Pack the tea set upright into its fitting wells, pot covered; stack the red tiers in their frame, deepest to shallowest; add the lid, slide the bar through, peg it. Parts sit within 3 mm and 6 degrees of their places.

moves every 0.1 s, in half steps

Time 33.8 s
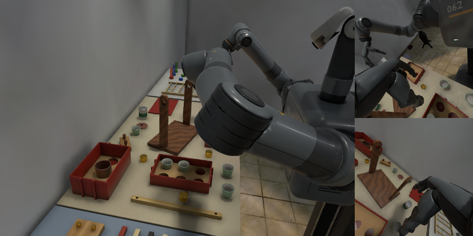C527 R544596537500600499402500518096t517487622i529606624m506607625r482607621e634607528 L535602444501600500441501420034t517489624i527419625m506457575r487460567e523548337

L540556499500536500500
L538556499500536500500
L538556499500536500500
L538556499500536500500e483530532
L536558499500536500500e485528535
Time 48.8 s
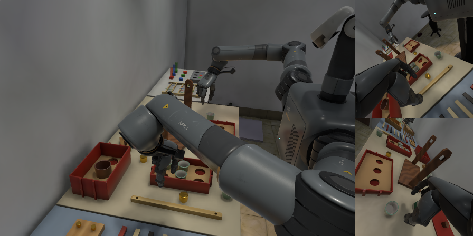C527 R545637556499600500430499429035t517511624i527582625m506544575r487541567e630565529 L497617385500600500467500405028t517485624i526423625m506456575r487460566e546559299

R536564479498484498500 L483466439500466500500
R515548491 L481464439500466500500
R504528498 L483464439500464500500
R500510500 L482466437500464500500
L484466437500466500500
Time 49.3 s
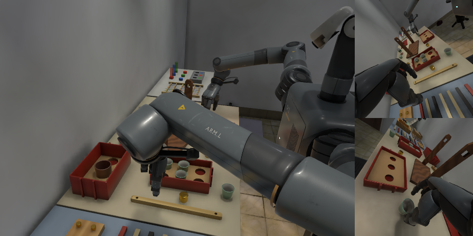C527 R550648553500600499435499424035t517511624i527582625m506544575r487541567e629565529 L492607368500600501501501400028t517485624i526423625m506456575r487460566e561558291

L485466439498466500500
L483466439498464500500
L482464437500464500500
L482464437500466500500
L483466439500466498500
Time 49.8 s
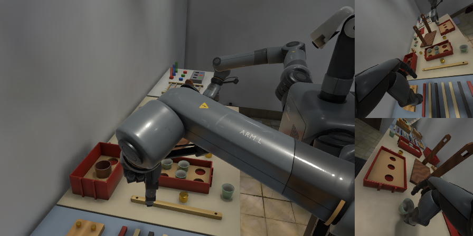C527 R550648553500600499435499424035t517511624i527582625m506544575r487541567e629565529 L487597351500600501534501406028t517485624i526423625m506456575r487460566e572558288

L483466439500464500500
L482466437500464500500
L484466437500464500500
L485466439500464500500
L485468443498466500500
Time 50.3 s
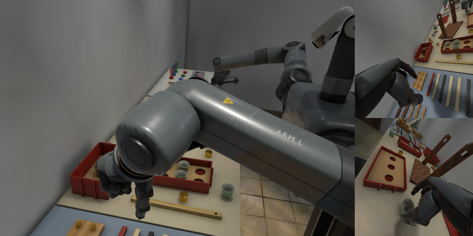C527 R550648553500600499435499424035t517511624i527582625m506544575r487541567e629565529 L483588333500600501564501424028t517485624i526423625m506456575r487460566e579558287

L485474447498470500500e510508497
L489490461500478500500
L492510479500488500500
L497516490
hold
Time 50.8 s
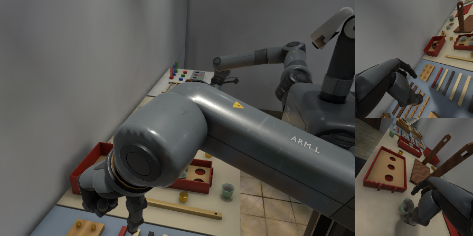C527 R550648553500600499435499424035t517511624i527582625m506544575r487541567e629566529 L480586324500600501577500436028t517485624i526423625m506456575r487460566e581559287

hold
R500512500502500500500
R498522500504500498500t500503500i500497500
R498526500t500508500i499492500
R500524500t500512500i499488500
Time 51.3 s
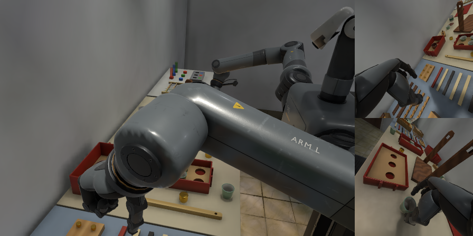C527 R549651553501600501435501424031t517514624i526579625m506544575r487541567e627565529 L480587324500600501577500436028t517485624i526423625m506456575r487460566e581559287

R502514500t500501500i500498500
Rt500505499i499495499m500500498r500500499
Rt501508499i500492498m500500497r500500497
Rt501511498i499489498m500500497
Rm500500497r500500497
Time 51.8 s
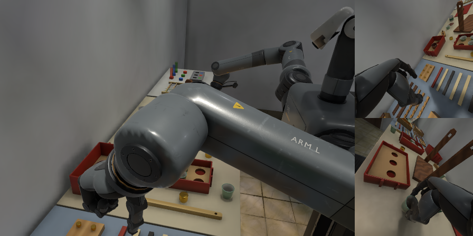C527 R550653553501600501435501424022t517520623i526572625m506544572r487541564e627565530 L480587324500600501577500436028t517485624i526423625m506456575r487460566e581559287

Rt501510498i499490498m500500497r500500497
Rm500500497r500500497
Rm500500497r500500497
R498498500m500500497r500500497
R498484500
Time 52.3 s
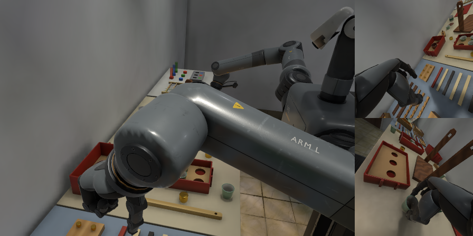C527 R549653553501600501435501424021t516521623i526572625m506544568r487541560e627565530 L480586324500600501577500436028t517485624i526423625m506456575r487460566e581559287

R500464496m500500497r500501498
R498444480500498500500
R495432462500492500500
R488446437500482500500m500501498r500501499
R482470413500472500500
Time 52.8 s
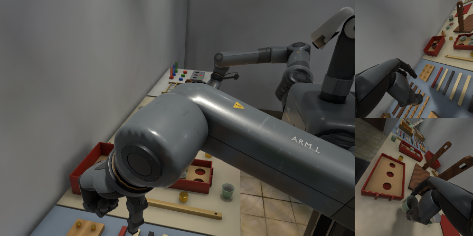C527 R548639545500600501440501420021t516521623i526572625m506544564r487542558e634566527 L480586324500600501577500436028t517485624i526423625m506456575r487460566e581559287

R480490403500468500500
R479498399500468500500e490502505
R481500395498470500500e483504508
R481500397498470500500
R481500397500470500500
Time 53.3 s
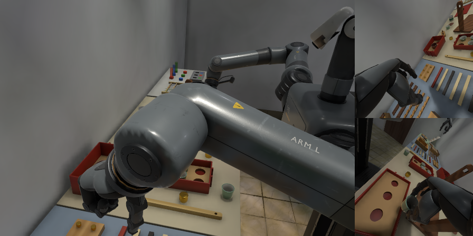C527 R543638519500600501464501407022t516521623i526572625m506545563r486542557e630565528 L480587324500600500577500436028t517485624i526423625m506456575r487460566e581559287

R479500397500470500500
R479500397498470500500
R481498397498470500500
R481500397498470500500t503509499r500501499
R479500397498470500500
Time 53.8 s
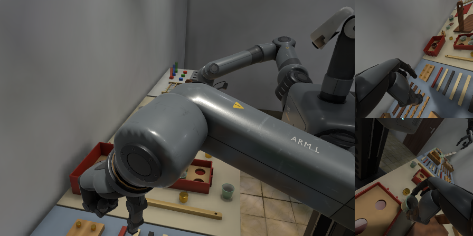C527 R537638488500600501496501400022t516521623i526572625m506545563r486543557e615560531 L480586324500600500577500436028t517485624i526423625m506456575r487460566e581559287

R481500397498470500500
R481500397500470502500e407472488
R479500397500470502500e400468479
R479498397498470500500e395474471
R479498397498470500500e396482463
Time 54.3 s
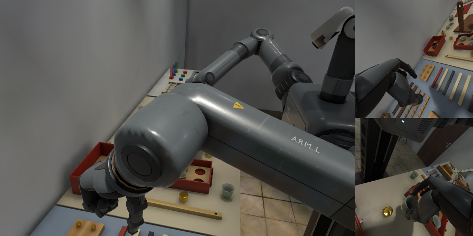C527 R531638459500600501525501403022t517520623i526572625m506545563r486543556e588553527 L480586324500600500577500436028t517485624i526423625m506456575r487460566e581559287

R479500397498470502500e400486455
R479500397498470502500e401494446
R479500399498472500500e404500438
R482510407498474500500
R483522423500476500500
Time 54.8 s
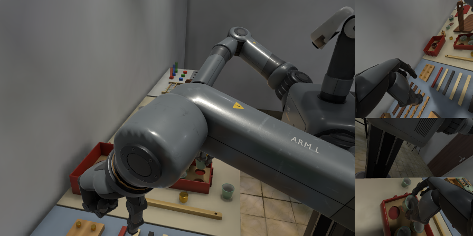C527 R526639431500600501551501414022t517520623i526572625m506545563r486543556e561552511 L480587324500600500577500436028t517485624i526423625m506456575r487460566e581559287

R490530455500486502500
R494532482498496502500
R498520498
R500508502
hold
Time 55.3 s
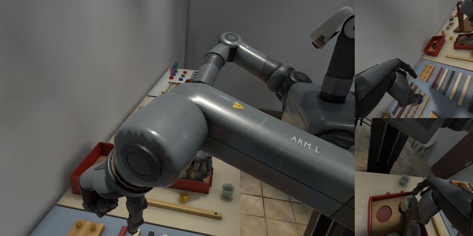C527 R525645425500600501556501417022t517520623i526572625m506545563r486543556e553556506 L480586325500600500577500436028t517485624i526423625m506456575r487460566e581559287

hold
hold
hold
R500506502498500500500e500498498
R500514500
